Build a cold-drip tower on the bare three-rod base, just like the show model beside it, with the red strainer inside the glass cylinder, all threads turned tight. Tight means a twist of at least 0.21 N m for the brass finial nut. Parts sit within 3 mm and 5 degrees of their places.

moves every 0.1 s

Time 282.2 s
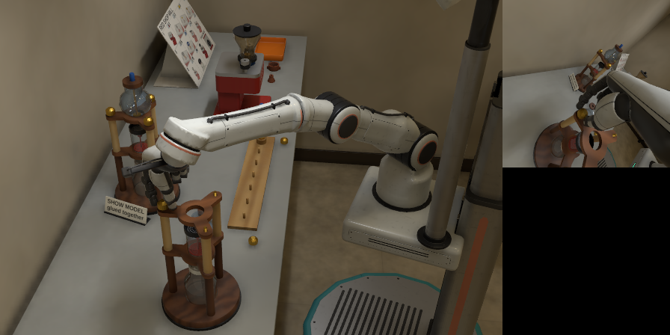C536 R448730535498600504460496591000t504551677i539578678m510563599r486559588l470557580e548691565

Rt510506500i495494498
Rt510506499i495494498
Rt511506498i494494497
Rt512507498i493494497
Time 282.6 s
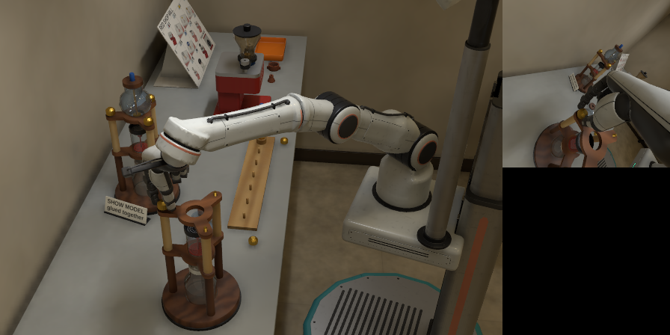C536 R448730535498600504460496591003t508548677i535581679m510563599r486559588l470557580e548691565

Rt513507497i493494496
Rt513509497i493493496
Rt513510497i494491497
Rt511511497
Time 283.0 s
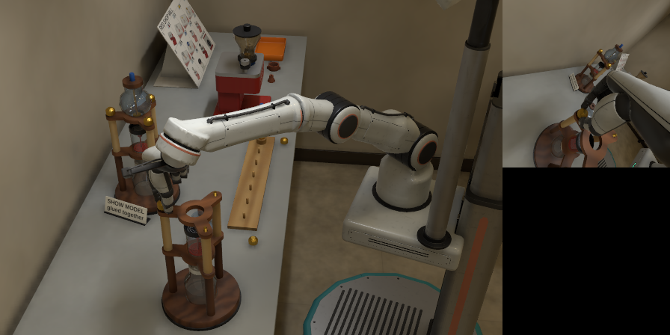C536 R448730535498600504460496591009t517544677i525585678m510563599r486559588l470557580e548691565

Rt506500500i497501500
Rt504498500i499503500
R501499501t503496500i499505500
Rt499497499i501504499
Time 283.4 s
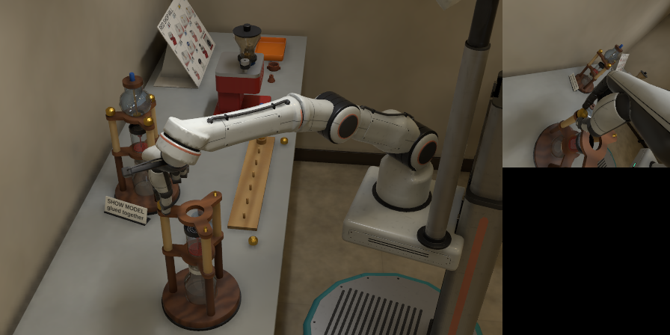C536 R448730535498600504460496591014t523541677i522589678m510563599r486559588l470557580e548691565

Rt491500499i508501499
Rt484505500i515496500
Rt482509500i516492500
Rt489509500i510491500
